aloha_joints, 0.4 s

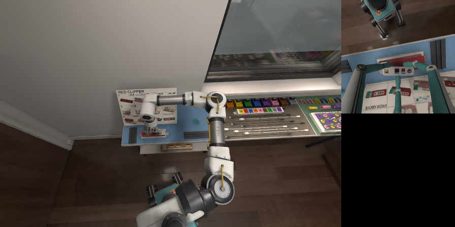R joints 100 34 -100 101 -88 84 -144, 499 -65 85, 2 -2 -100, 87 50 1, 39, tips 0 -26 199, 22 12 200, -24 14 200. Torso joints 306. Base. Head -22 60. Camera 101 -32 1011, 46 -19 -87, -38 -92 0
[1.748, 0.595, -1.740, 1.757, -1.535, 1.460, -2.509, 0.22, 0.000, -0.026, 0.199, 0.022, 0.012, 0.200, -0.024, 0.014, 0.200, 0.306, 0.000, 0.000, 0.000, -0.392, 1.049]

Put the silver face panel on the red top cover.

[1.711, 0.531, -1.746, 1.701, -1.562, 1.427, -2.688, 0.21, 0.000, -0.025, 0.199, 0.020, 0.013, 0.199, -0.022, 0.013, 0.200, 0.305, 0.000, 0.000, 0.000, -0.392, 1.049]
